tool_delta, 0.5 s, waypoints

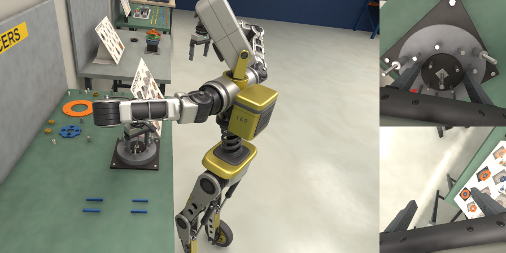R 105 472 1369, 0 100 0, -67 0 -74, 110. L -148 767 924, 0 100 0, -72 0 -69, 87. Base. Camera 824, 7 56 82, 99 -12 0

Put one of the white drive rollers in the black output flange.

R500500500500501499500 L474524424500495492500 B500500500
